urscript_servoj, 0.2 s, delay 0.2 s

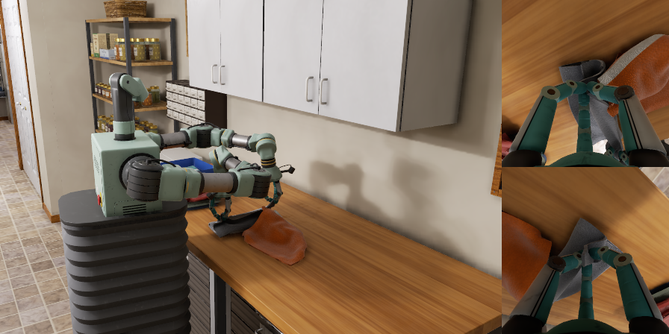R joints 80 -3 -87 97 -140 116 141, 393 122 73, 3 0 -100, -17 99 -1, 7, tips 0 -3 147, 11 8 146, -14 11 146. L joints 89 25 -92 76 -124 96 -54, 623 149 99, 15 -5 -99, 23 -97 8, 0, tips 0 10 144, 7 -2 143, -3 -5 142. Torso joints 480. Base. Camera -187 -1482 765, 38 88 -28, 92 -40 1
servoj([1.3976, -0.0533, -1.5179, 1.6972, -2.4482, 2.0308, 2.4558]) # right
rq_move(243) # right
set_thumb([0.000, -0.003, 0.147]) # right
set_index([0.011, 0.008, 0.146]) # right
set_middle([-0.014, 0.011, 0.146]) # right
servoj([1.5595, 0.4376, -1.6119, 1.3215, -2.1703, 1.6755, -0.9454]) # left
rq_move(255) # left
set_thumb([0.000, 0.010, 0.144]) # left
set_index([0.007, -0.002, 0.143]) # left
set_middle([-0.003, -0.005, 0.142]) # left
set_torso([0.480])
set_base([0.000, 0.000, 0.0000])

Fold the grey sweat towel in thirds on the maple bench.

servoj([1.3994, -0.0740, -1.5217, 1.6778, -2.4483, 2.0333, 2.4561]) # right
rq_move(228) # right
set_thumb([0.000, 0.019, 0.132]) # right
set_index([-0.014, -0.008, 0.128]) # right
set_middle([0.011, -0.006, 0.128]) # right
servoj([1.5580, 0.4562, -1.6088, 1.3351, -2.1683, 1.6709, -0.9488]) # left
rq_move(242) # left
set_thumb([0.000, -0.006, 0.135]) # left
set_index([-0.012, 0.007, 0.129]) # left
set_middle([0.012, 0.007, 0.129]) # left
set_base([0.000, -0.003, -0.0009])
